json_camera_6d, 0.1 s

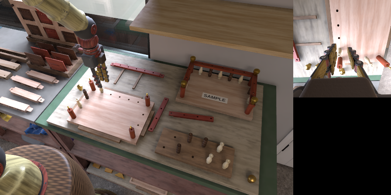R -209 -77 947, 5 63 78, -36 74 -57, 32. Camera 1623, -5 -63 -77
{"arm": {"position": [-0.209, -0.077, 0.947], "rotation": [0.931, 0.255, -0.261, -0.362, 0.736, -0.572], "gripper": 0.032}}

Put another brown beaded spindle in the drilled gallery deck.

{"arm": {"position": [-0.170, -0.051, 0.924], "rotation": [0.931, 0.254, -0.263, -0.362, 0.735, -0.573], "gripper": 0.032}}
